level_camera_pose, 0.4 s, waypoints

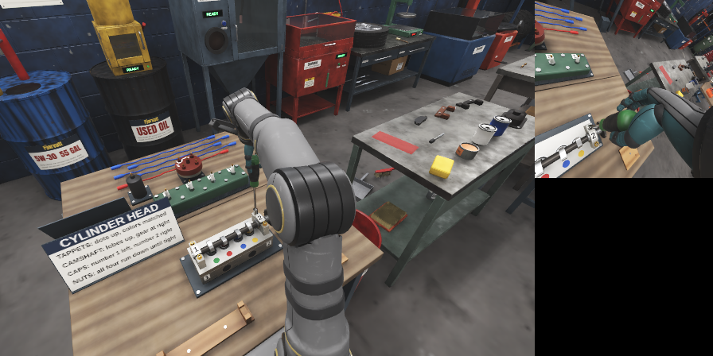R -38 449 570, -14 97 -18, 51 23 83, 35, tips 9 18 104, 23 64 105, 6 67 105. Base. Camera 754, 0 65 76, 100 0 0
R490612392486597482551523583035t500500500i500500500m500500500 B500500500

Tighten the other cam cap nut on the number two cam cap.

R491617392501600499460501592039t502496501i498501500m500498500
